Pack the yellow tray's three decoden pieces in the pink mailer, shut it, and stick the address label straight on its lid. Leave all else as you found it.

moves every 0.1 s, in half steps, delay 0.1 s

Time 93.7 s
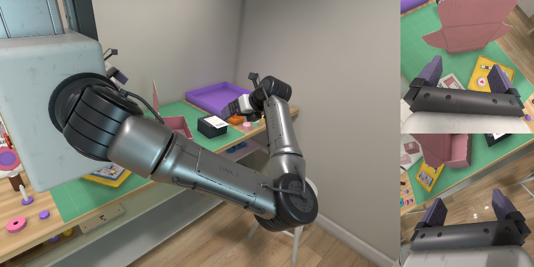C531 R534595440455571554588523543094e546594341 L418596511577563494491501400094e311582476

hold
R500496500 L500496500
R500486500e500486500 L500486500e500486500
R500474500e500472500 L500474500e500472500
R500462502e500462500 L500462500e500462500
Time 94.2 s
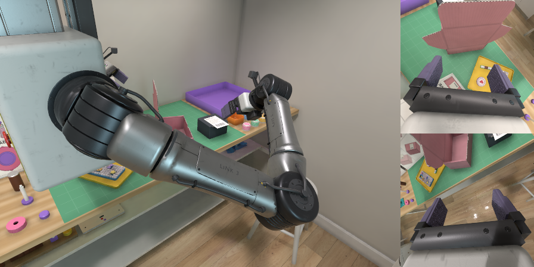C531 R534591440455571554588523543094e547590341 L418593511578563494491501400094e311579476

R500454500e500458502 L500454500e500460502
R500448500e502456502 L500450500e500458502
R500454500e502458502 L500456500e500460502
R500464500e500462500 L500462500e500462500
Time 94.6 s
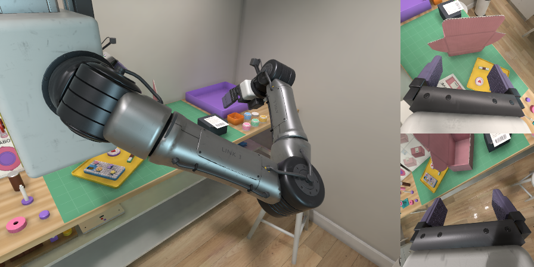C531 R534581441455571554588523543094e547581341 L418583511578563494491501400094e311570477

R500466500e498462498 L500464500e500462500
R500462500e500460500 L500462500e500460500
R500460500e500460500 L500460500e500460500
R500460500e500460500 L500460500e500460500
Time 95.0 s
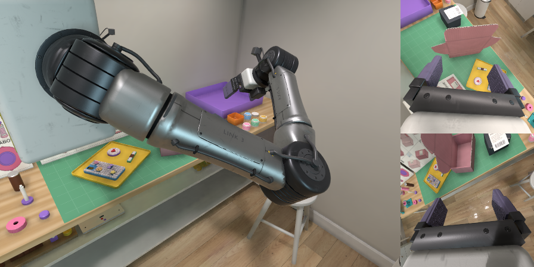C531 R534574441455571554588523543094e547575341 L418576511577563494491501400094e311563477

R500460500e500460500 L500460500e500460500
R500460500e500460500 L500460500e500460500
R500460500e500460500 L500460500e500460500
R500462500e500462500 L500462500e500460500
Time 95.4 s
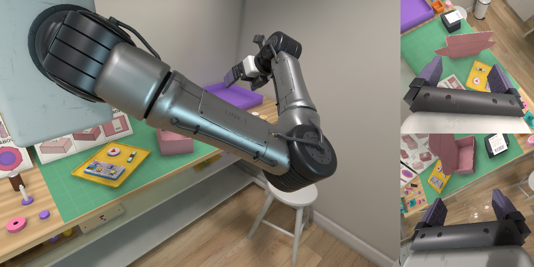C531 R534564441455571554588523543094e547564341 L418565511577563494491501400094e311552477

R500464500e500462500 L500464500e500462500
R500468500e498466498 L500468500e500464498
R500478500e495472497 L500478500e500468498
R500492500 L500492500
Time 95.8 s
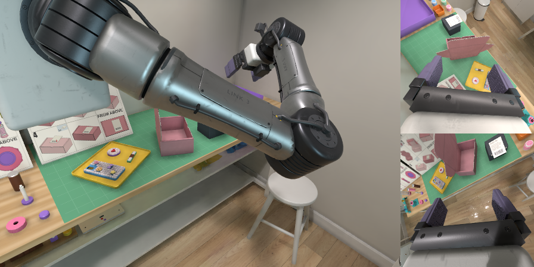C531 R534557441455571554588523543094e546556341 L418559511577563494491501400094e311544476

hold
hold
hold
hold
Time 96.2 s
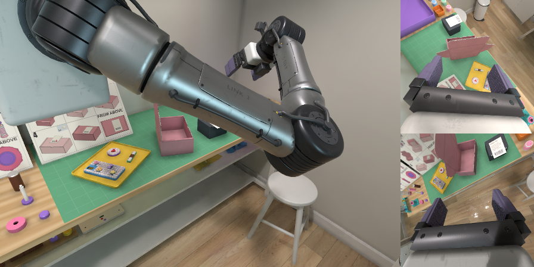C531 R534557441455571554588523543094e546556341 L418559511577563494491501400094e311544476

L496508499499500494500
L489520496498502488500
L481538490492504483500
L478550484488506480500
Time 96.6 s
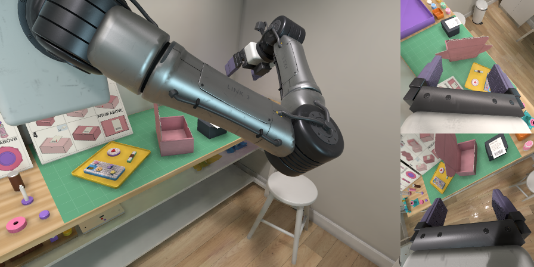C531 R534557441455571554588523543094e546556341 L416563510582556491490499401094e310549470

L479560478487510484500
L482562473490512492500
L487550476497510496500
L492534483504506497500
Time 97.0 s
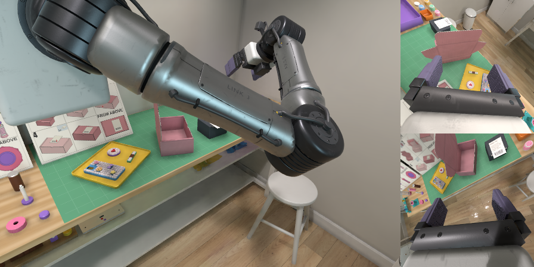C531 R534557441455571554588523543094e546556341 L412576505585549481482493402094e310557461

L496516491
hold
L500500500
hold
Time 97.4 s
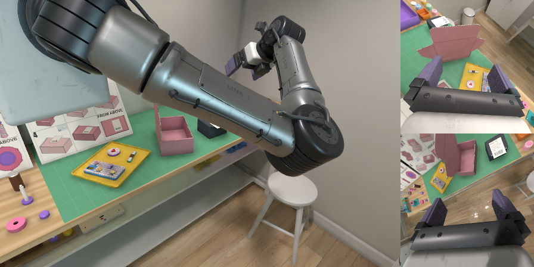C531 R534557441455571554588523543094e546556341 L411578503585548481481495402094e309558459

hold
B501500496
B503500489
B506500481
B508500473
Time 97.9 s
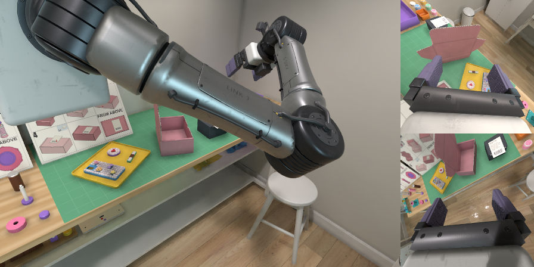C531 R536557438456571555588523541094e546556337 L415578504585548479479495402094e313558463

B511500465
B513501458
B515502451
B517502445
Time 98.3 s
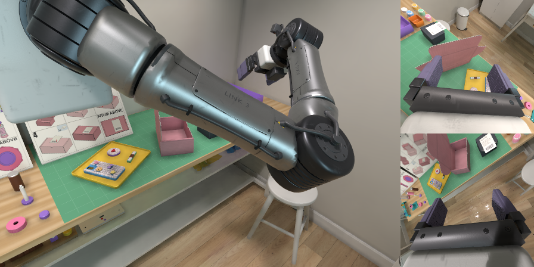C531 R546557428463571560593523530094e544556325 L433578507582548470468495405094e328558480

B520503440
B522504435
B523506430
B524508425
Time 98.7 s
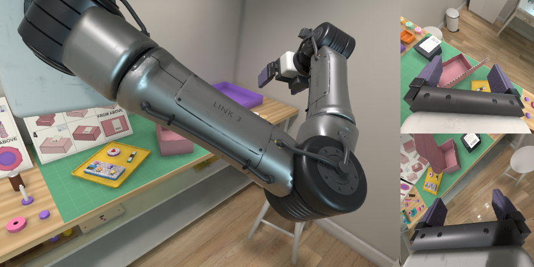C531 R559557410475571566597523512094e537556309 L463578508575548455451495413094e356558502

B526509422
B526511420
B526514419
B525515418
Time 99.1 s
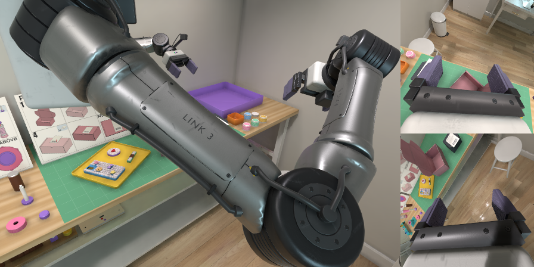C531 R570557386491571570597523489094e524556293 L500578505562548438431495427094e395558525

B525517418
B523518418
B521519420
B519519422
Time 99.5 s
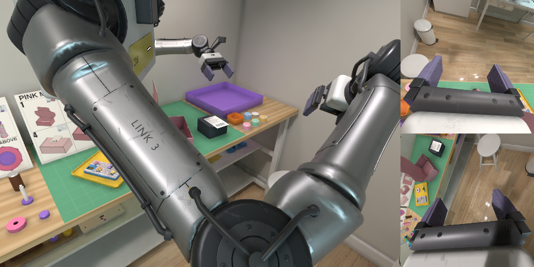C531 R572557362509571570591523465094e505556284 L534578495545548425415495447094e438558540

B518519425
B515520428
B512519433
B511517438
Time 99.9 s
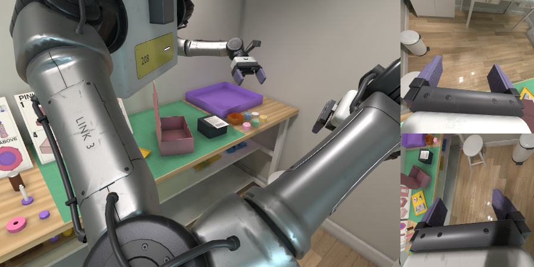C531 R568557342525571566581523446094e485556282 L560578480526548417406495467094e475558547

B509516444
B507514450
B506512456
B504510463
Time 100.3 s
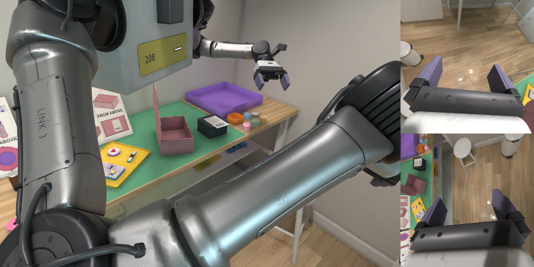C531 R560557330535571561571523433094e469556283 L576578467512548413402495483094e501558546

B502508471
B502506479
B502504486
hold
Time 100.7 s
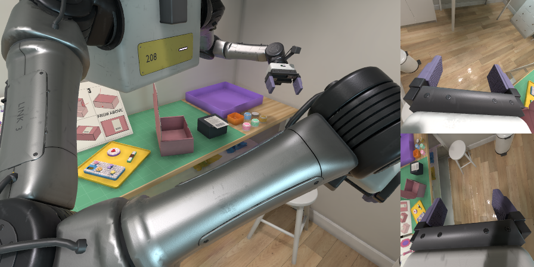C531 R556557325540571558565523428094e463556285 L582578460506548413401495491094e511558546

B500501496
B500503490
B501506481
B503508473
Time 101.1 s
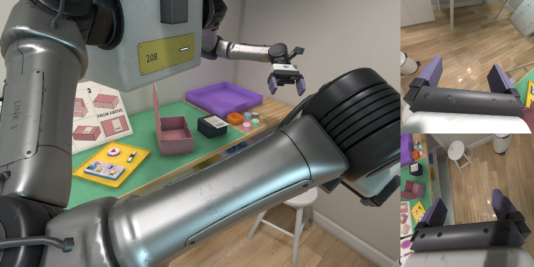C531 R554557323541571557564523426094e461556286 L583578458504548413400495493094e515558545

B503510466
B502513459
B503515452
B503517446
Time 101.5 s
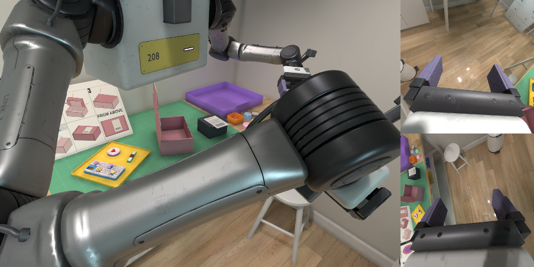C531 R546557317547571552554523419094e447556292 L591578447493548413400495505094e536558541

B502520440
B502522435
B501524430
B499526426
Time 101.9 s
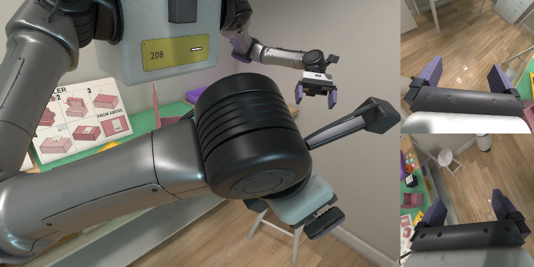C531 R531557310556571542538523410094e428556305 L600578430477548416403495524094e565558532

B498527423
B496528420
B494529418
B493529418
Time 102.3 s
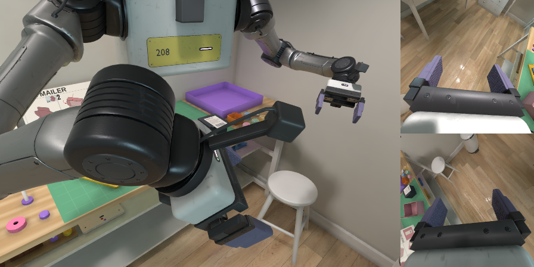C531 R510557308565571527516523404094e409556329 L606578408457548424411495546094e596558516

B491529418
B488528418
B487526420
B487524422
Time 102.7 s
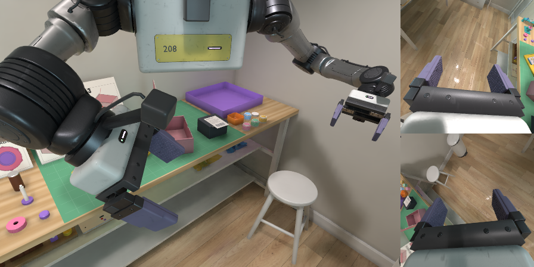C531 R490557313569571513494523403094e397556352 L605578390442548435424495564094e616558500

B486522425
B485520428
B486517433
B486515438
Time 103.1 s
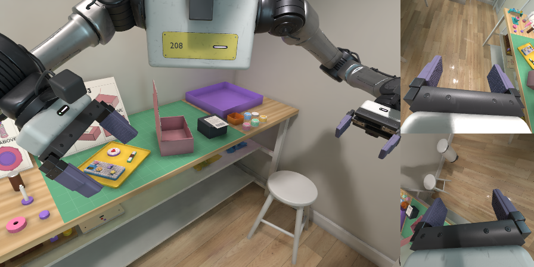C531 R469557325570571496472523407094e387556384 L598578374428548450441495580094e635558478

B487513443
B488511449
B490508456
B491506464
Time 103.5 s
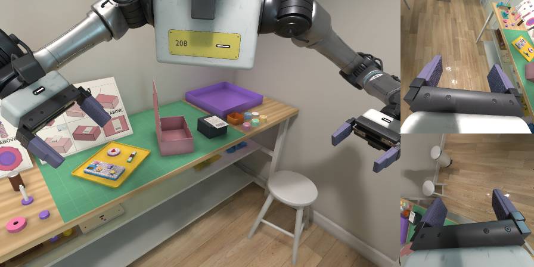C531 R453557339569571484456523413094e383556411 L589578363421548463456495589094e643558460

B493505471
B495504478
B497502486
B498501494
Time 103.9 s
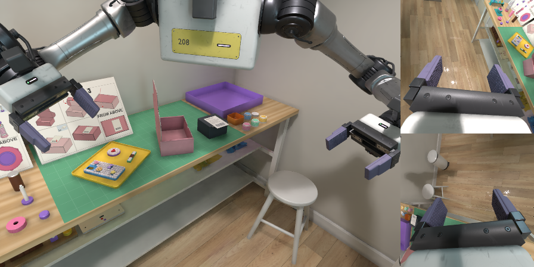C531 R445557347567571478448523418094e382556425 L583578359418548471464495593094e646558450

B499501496
B498501491
B495502482
B493504473
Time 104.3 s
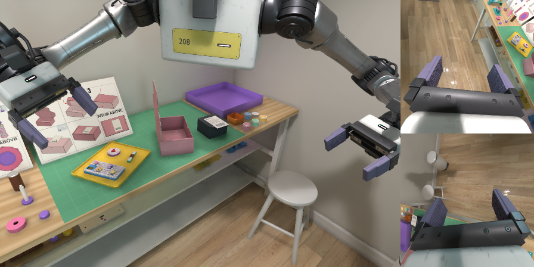C531 R443557350566571476446523419094e382556432 L580578358417548473467495594094e646558446

B491506465
B489507459
B486507452
B484507446
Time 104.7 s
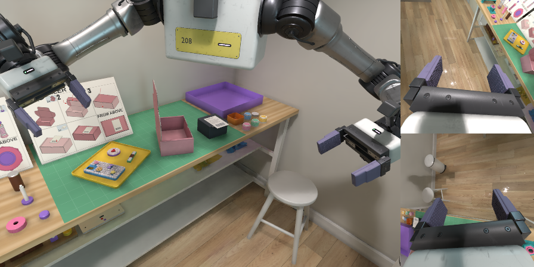C531 R434557361563571469437523426094e383556451 L572578354414548483478495597094e648558433

B482507440
B479507435
B477508430
B475507426
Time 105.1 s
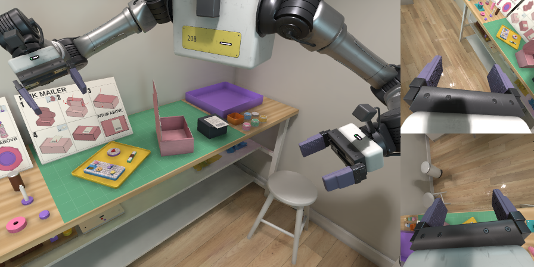C531 R423557385556571457424523439094e390556484 L557578351412548499496495600094e646558415

B473505423
B472504420
B471502419
B471500418
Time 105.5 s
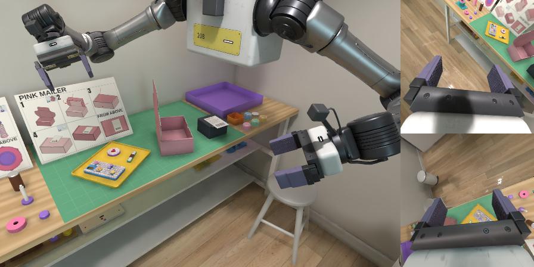C531 R415557419544571445412523459094e407556524 L537578355415548520520495598094e638558395

B470499417
B471497418
B472495420
B473494422
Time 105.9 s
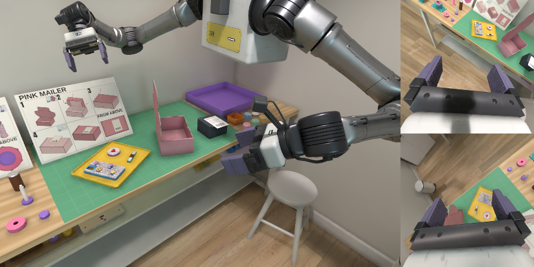C531 R414557459529571436404523482094e431556563 L516578366423548541544495590094e624558380

B475493425
B477491429
B480491433
B482491438
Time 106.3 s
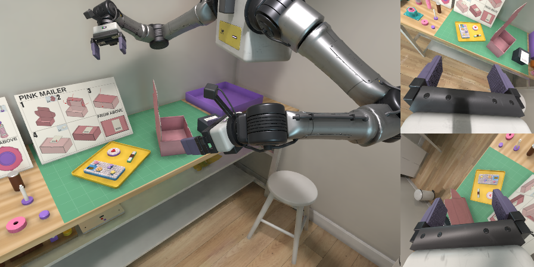C531 R419557496514571431403523504094e459556593 L498578383434548557563495578094e606558373

B484491444
B487492451
B489493457
B491493464
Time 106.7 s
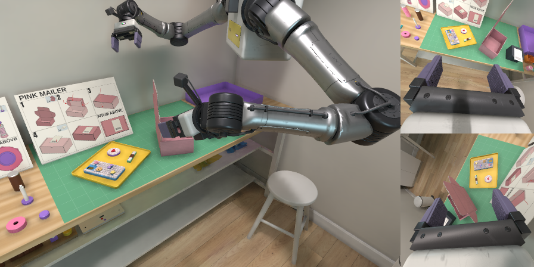C531 R427557522503571430405523520094e480556610 L486578398444548567575495566094e592558370

B494494471
B496496479
B497498487
hold
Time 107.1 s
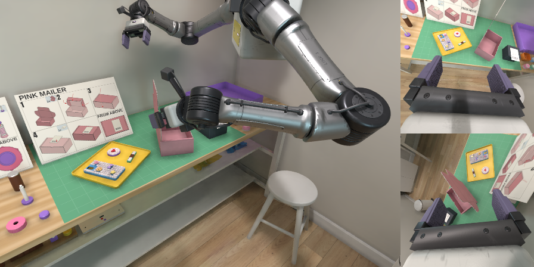C531 R431557535497571430407523527094e490556618 L480578406449548571580495560094e585558370

hold
hold
hold
hold
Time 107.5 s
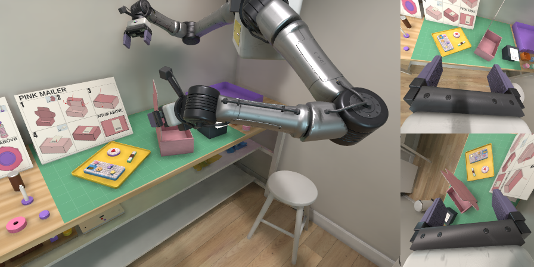C531 R432557535497571430407523527094e490556617 L480578406450548572580495560094e585558370

L499518516500500500460
L501536536500502500460
L502554557500504500460
L502564567498504500500
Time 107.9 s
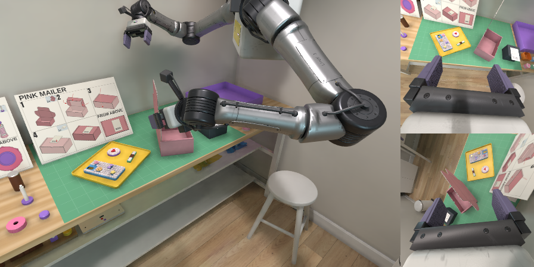C531 R432557535497571430407523527094e490556618 L480582410450548572580495559094e585560371

L503568573496504501500
L506566576496504499460
L506564580495506497460
L507560582495508497462
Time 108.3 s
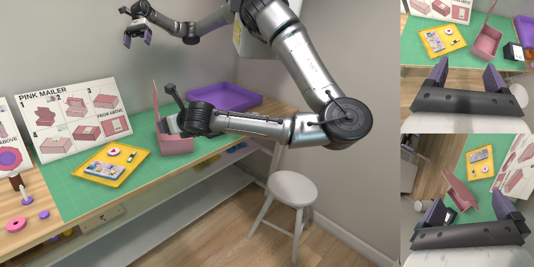C531 R432557536497571430407523528094e490556618 L481598428453550572582496556063e581567374

L507558584495508497500
L510556586493508495500e477554537
L510552588491510496500e479558547
L510546590491510494500
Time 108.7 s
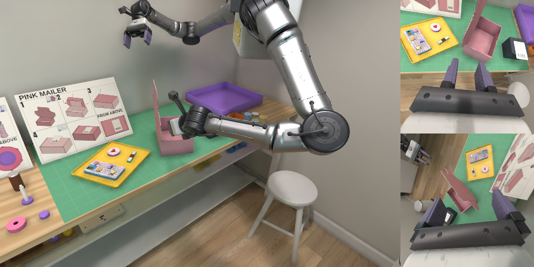C531 R432557535497571430407523528094e490556618 L483611447459555573586496551029e576578382

L511542592489512494500
L513540593489512494500
L513536593488512492500
L511536594486512493500
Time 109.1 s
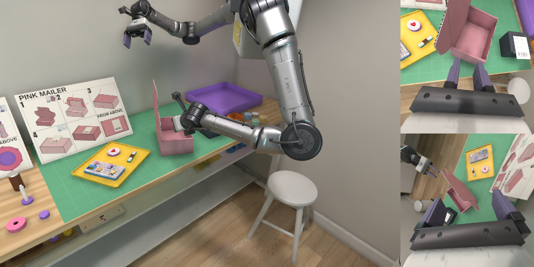C531 R432557536497571430407523527094e490556618 L485620468468562571590496544029e570591396

L509534594487512495500
L510532596487512495500
L508534596485510495500
L503532595485510497500
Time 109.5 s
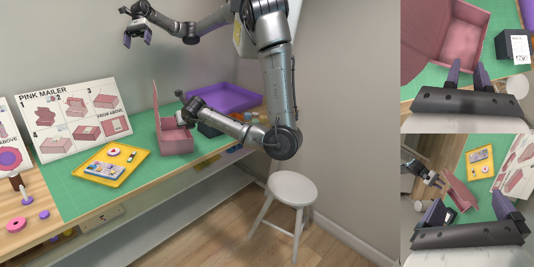C531 R432557536497571430407523528094e490556618 L487628489477571567593497536029e564601414

L503530595485510497500
L501530594485510497500e466522581
L499530594485508499500e463518579
L498528590485508499500e467512578
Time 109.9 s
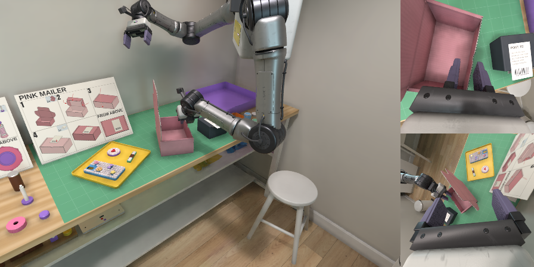C531 R432557536497571430407523528094e490556618 L488635510483579560596498529029e557606432

L500522571489506498500e475508565
L500516549492504500500
L499508525
hold
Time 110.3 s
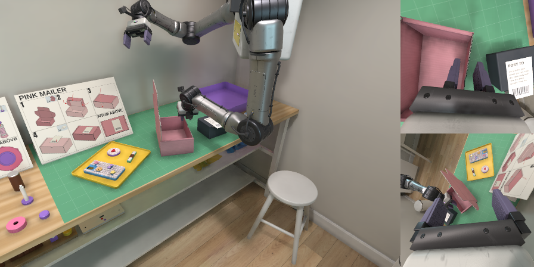C531 R432557536497571430407523528094e490556618 L487639524486583554597500525029e553607443

hold
hold
hold
L500516502500502500500
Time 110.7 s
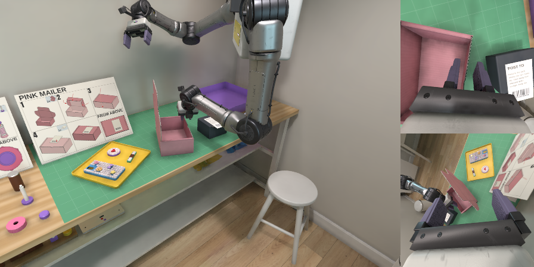C531 R432557536497571430407523527094e490556618 L487639524486583554597500525029e553607443

L499532504
L499538506
L499536504
L498534502
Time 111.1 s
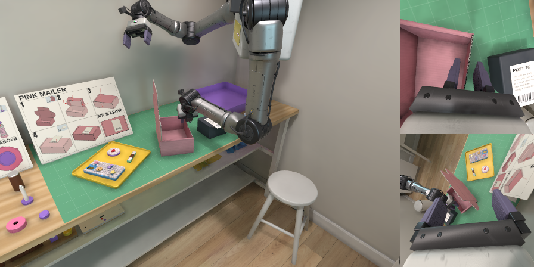C531 R432557536497571430407523528094e490556618 L487646525486583554597500525029e553607444

L498530502
L500518502
L500506502
hold
